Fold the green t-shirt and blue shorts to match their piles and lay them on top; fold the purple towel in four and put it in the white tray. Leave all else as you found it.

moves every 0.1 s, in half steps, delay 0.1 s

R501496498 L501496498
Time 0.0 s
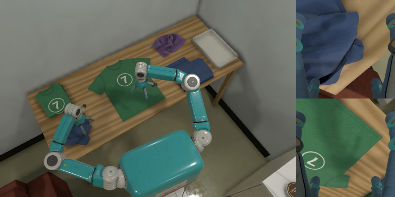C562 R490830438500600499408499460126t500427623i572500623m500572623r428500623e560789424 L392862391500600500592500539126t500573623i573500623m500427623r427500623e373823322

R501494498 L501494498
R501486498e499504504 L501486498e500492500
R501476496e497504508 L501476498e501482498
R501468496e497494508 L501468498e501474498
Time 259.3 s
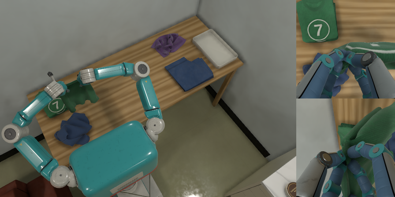C562 R401796435462582543467532411001t500497623i513500619m500512617r496500627e484776437 L373796419480582553532454583000t500504622i504500625m500491622r485500619e334780345

B510497551
R506496500 B507499536
R506496503 L501496499 B504501520
hold
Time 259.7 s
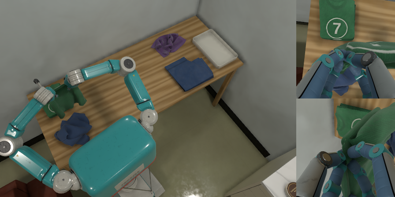C562 R384796430456582537481532407001t500497623i513500619m500512617r496500627e466776444 L359796410472582550519454587000t500504622i504500625m500491622r485500619e331780331

R510494499 L505494496
R507496499
hold
hold
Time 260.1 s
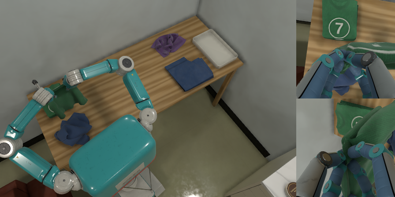C562 R383796430455582536482532407001t500497623i513500619m500511617r496500627e465776445 L358795409472582550518454587000t500504622i504500625m500491622r485500619e331780330

hold
hold
R502498499 L502498499 B500500500
hold
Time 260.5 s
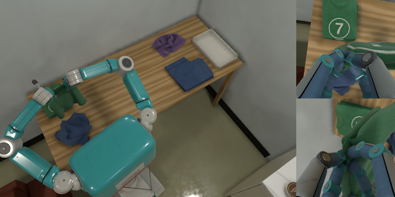C562 R383796430456582536482532407001t500497623i513500619m500511617r496500627e465776445 L358796409472582549518454587000t500504622i504500625m500491622r485500619e331780330

L500496497
hold
hold
hold
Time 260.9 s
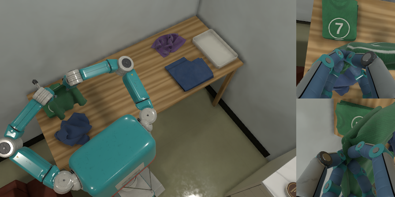C562 R383796430456582536482532407001t500497623i513500619m500511617r496500627e465776445 L358796409472582549518454587000t500504622i504500625m500491622r485500619e331780331

hold
hold
hold
hold
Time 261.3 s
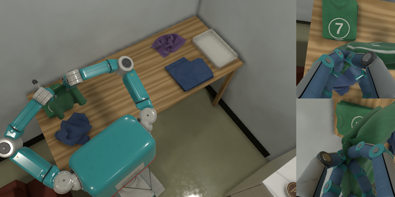C562 R383796430456582536482532407001t500497623i513500619m500511617r496500627e465776445 L358796409472582549518454587000t500504622i504500625m500491622r485500619e331780331

hold
hold
hold
hold
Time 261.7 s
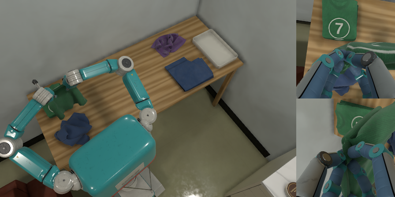C562 R383796430456582536482532407001t500497623i513500619m500511617r496500627e465776445 L358796409472582549518454587000t500504622i504500625m500491622r485500619e331780331

hold
R500496500 L497496497
R496498501501500502500 L493498498501500502500
R493498501 L487500501
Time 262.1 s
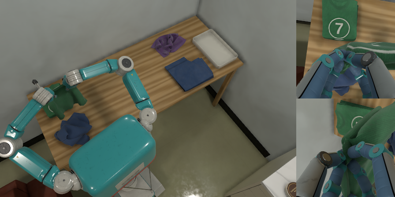C562 R383796430456582536482532407001t500497623i513500619m500511617r496500627e465776445 L358796409472582549518454587000t500504622i504500625m500491622r485500619e331780331

R490500504503502503500 L486500502503500503500
R487500506501502504500 L481500503503502503500
R484500506501502504500 L479500503503502503500
R480502507502502506500 L474502504503500503500
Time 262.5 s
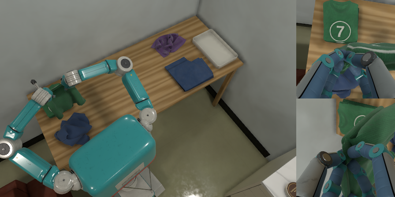C562 R380797431454581538481532407001t500497623i513500619m500511617r496500627e463777444 L355796410471581551520453586000t500504622i504500625m500491622r485500619e330781329

R478502508505502506500 L470504505504500505500
R474504510505502506500 L467504508505502506500
R472504511504502507500 L465504509505502506500
R469506513504502507500 L461506510507502505500
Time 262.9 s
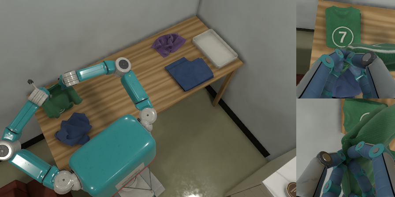C562 R375798433451578540478534408001t500497623i513500619m500511617r496500627e461778443 L349797412469579554522451584000t500504622i504500625m500491622r485500619e328783327

R466506516505504509500 L458508513507502505500
R466506516505504509500 L457508514505502506500
R466506516505504509500 L457508514505502506500
R467506520505504509500 L459506514507502508500
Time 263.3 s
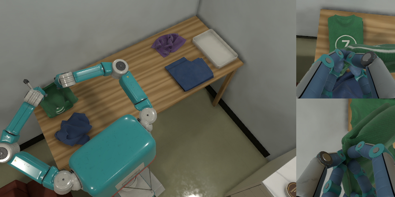C562 R367800436448574543474535410001t500497623i513500619m500511617r496500627e457780442 L341800416468575558526448582000t500504622i504500625m500491622r485500619e326786325

R467506520505502509500 L459508514507502508500
R469508522506502510500m500470475 L459508517507500508500
R470508523506504510500 L460508519507500508500
R473508524505504509500 L462510520507502508500
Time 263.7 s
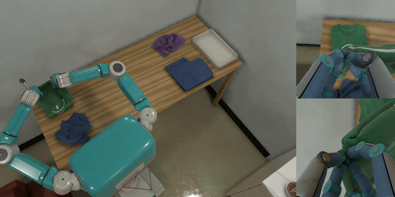C562 R359802440444569547471536412001t500497623i513500619m500511617r496500627e454783440 L333802420466571562530446579000t500504622i504500625m500491622r485500619e325789324

R473508524505504509500 L460510519507502508500
R474508525504504510500 L465510520505502506500
R474508528504504510500 L466510522505502506500
R478508530505504509500 L467510523507502508500
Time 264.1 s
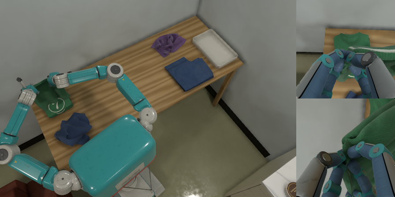C562 R352804445441563550466537413001t500497623i513500619m500511617r496500627e451786439 L326804425464566566534444576000t500504622i504500625m500491622r486500619e324792324

R478510530506504510500 L469510525507502508500r534500471
R479508531506502510500 L470510523508500506500
R481510533506500510500 L471512525508498506500
R481510533506500510500 L470512526508498506500
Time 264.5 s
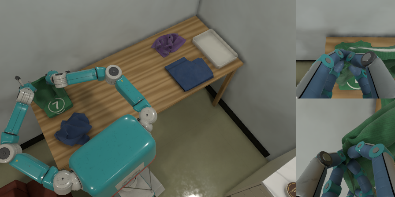C562 R346807451438557553462537415001t500497623i513500618m500511617r496500627e448790438 L320807432463561569537441572000t500504622i504500625m500491622r486500619e325795326

R481510533506500513500 L471512528509500508500
R481510533506500513500 L471512528511500506500
R482510534505500512500 L471512528510498505500
R482510537505498512500 L471512528508498506500
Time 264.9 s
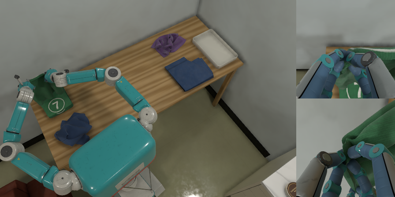C562 R341810457433550555460538417001t500497623i513500618m500511617r496500627e447794438 L315810438461555574540438568000t500504622i504500625m500491622r486500619e326799329

R482512537508498512500 L471512528509498508500
R482512534508500512500 L471514528509498508500
R482512534506500513500i467500471 L471514528508498506500
R482512537505500512500 L471514528508498506500
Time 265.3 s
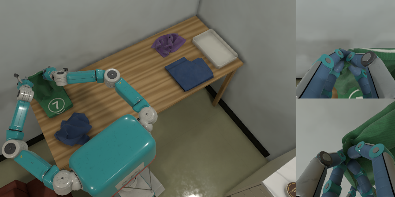C562 R336813464428542556458538418001t500497623i513500618m500511617r496500627e446799438 L310813446458548577542435564000t500504622i504500625m500491622r486500619e328802333

R483512536506500510500 L471514528508500506500
R485510534506500510500 L473514526508500506500
R486510533504500510500 L476512524507498505500
R489508530504500510500 L479510521507498505500
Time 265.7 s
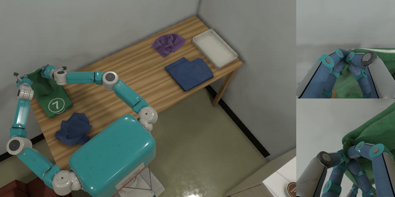C562 R331816471425534557456538419001t500497623i513500618m500511617r496500627e443803436 L305816453457542580545433560000t500504622i504500625m500491622r486500619e331805338

R491506526505500509500 L479508518507498505500
R493506525504500507500 L481508514505498503500
R493506522502500506500 L482506513504498505500
R496502520504500505500 L485504510504498505500
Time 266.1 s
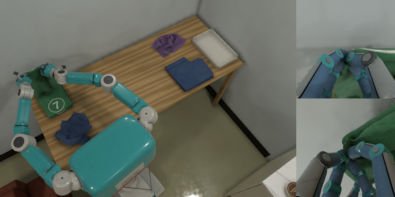C562 R328819476422528557454537419001t500497623i513500618m500511617r496500627e440806433 L301819458456538581546432557000t500504622i504500625m500491622r486500619e334808343

R499502517504500505500 L487504509
R500500516 L488502505503498503500
R501500513501502504500 L490500504
hold
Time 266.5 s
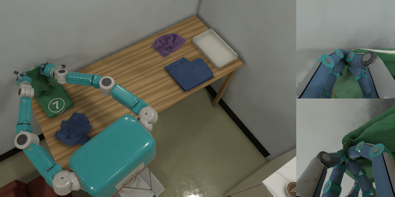C562 R326820479421525556454537419001t500497623i512500618m500511617r496500627e438808430 L300820461455535582547431555000t500504622i504500625m500491622r486500619e337808346

hold
hold
hold
hold
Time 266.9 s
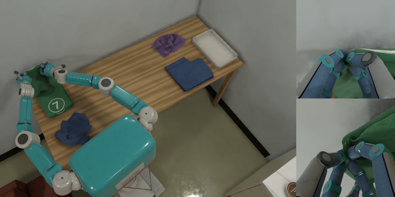C562 R326820479421524557453537420001t500497623i512500618m500511617r496500627e437808429 L299820461455535582547431555000t500504622i504500625m500491622r486500619e338809346

hold
hold
hold
hold
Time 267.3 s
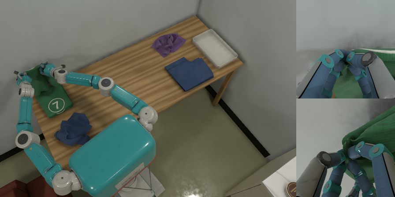C562 R326821480421524557453537420001t500497623i512500618m500511617r496500627e437808429 L299820461455535582547431555000t500504622i504500625m500491622r486500619e338809346

hold
hold
hold
hold
hold
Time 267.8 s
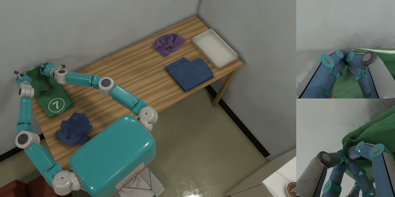C562 R326820479421524557453537420001t500497623i512500618m500511617r496500627e437808429 L299820461455535582547431555000t500504622i504500625m500491622r486500619e338809346

hold
hold
hold
hold
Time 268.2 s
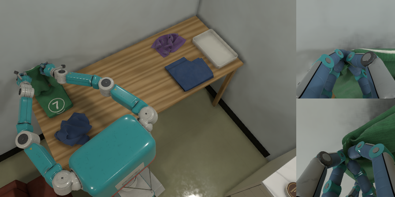C562 R326820480421524557453537420001t500497623i512500618m500511617r496500627e437808429 L299820461455535582547431555000t500504622i504500625m500491622r486500619e338809346

hold
hold
hold
hold
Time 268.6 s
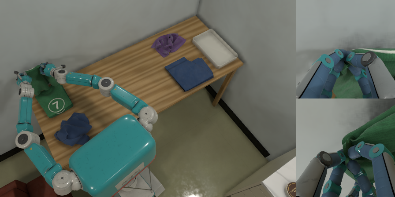C562 R326820480421524557453537420001t500497623i512500618m500511617r496500627e437808429 L299820461455535582547431555000t500504622i504500625m500491622r486500619e338809346

hold
hold
hold
hold
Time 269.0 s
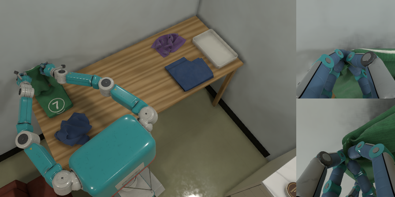C562 R326820480421524557453537420001t500497623i512500618m500511617r496500627e437808429 L299820461455535582547431555000t500504622i504500625m500491622r486500619e338809346

R507496505 L495498494
R505500503499502498500 L496500493
R507504502 L499504493499498498500
R507504499499502496500 L499506493
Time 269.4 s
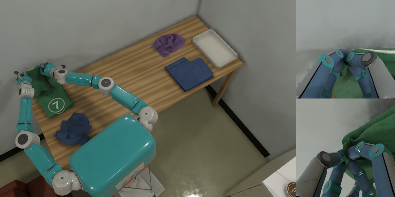C562 R326821480421524557453537420001t500497623i512500618m500511617r496500627e437808429 L299821461455535582547431555000t500504622i504500625m500491622r486500619e337809346

R507506499 L501510492497500500500
R507508496499502496500 L501512489496500498500
R508512493498502494500 L502514487496498498500
R509514495498502494500 L506516489496498498500
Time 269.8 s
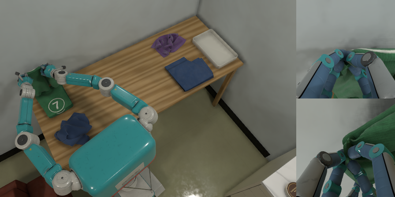C562 R326824478422527557454538420001t500497623i512500618m500511617r496500627e438809430 L300823460455537582547432556000t500504622i504500625m500491622r486500619e337810345

R510516494498502494500 L508518488495500497500
R511518491498502494500 L508518485495500497500
R512518487498502494500 L510520484496500498500
R514520485498502494500 L510520484496498498500
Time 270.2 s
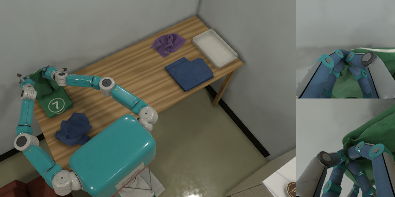C562 R327828477424532557455538419001t500497623i512500618m500511617r496500627e439810431 L302828459456541580545433559000t500504622i504500625m500491622r486500619e335811343

R514520485499502493500 L510520484496498498500
R514518485499504493500e507500508 L511520482496500498500
R514518483499504493500e509500508 L511520480
R514518483498502494500e508504509 L510520478496500498500
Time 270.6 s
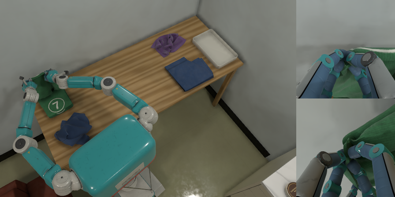C562 R330833473427536558455539420001t500497623i512500618m500511617r496500627e440811433 L305833456457544579544434561000t500504622i504500625m500491622r486500619e333814341

R514518483498502494500e509506508 L511520480
R517518483500502494500 L513520481496500498500
R517520483500502494500 L511520480
R515520484498502494500 L511518480496500498500
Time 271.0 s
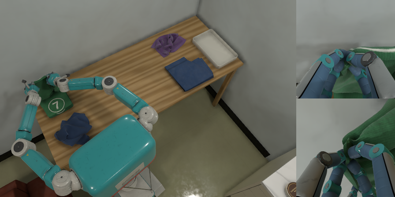C562 R333838470430540559456541420001t500497623i512500618m500511617r496500627e442812434 L307838452457546578543435562000t500504622i504500625m500491622r486500619e330817337

R514518483498502494500 L511520480
R514518480499502493500 L511520480497498497500
R515518481500502494500 L511520480496498498500
R515518484499502496500 L511518480496500498500
